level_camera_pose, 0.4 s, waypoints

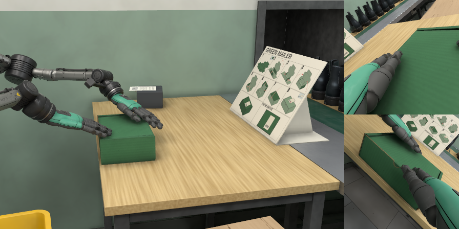R -280 413 1053, 6 98 18, 86 -14 49, 30, tips 56 104 74, 26 144 96, 4 155 100, -18 146 96, -40 124 84. L -137 431 1215, 5 96 -27, -91 16 39, 30, tips 55 -104 75, 27 -144 96, 4 -153 102, -18 -144 97, -40 -123 85. Base. Camera 1211, 0 29 96, 100 0 0
R430603513506598518586486549030t500500500i500500500m500500500r500500500l500500500 L466608554505596473409516539030t500500500i500500500m500500500r500500500l500500500 B500500500

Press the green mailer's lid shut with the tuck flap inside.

R430601513505598518586487549029i500499501m501497504r500499501 L466604554505596473409516539029i501501501r500499499
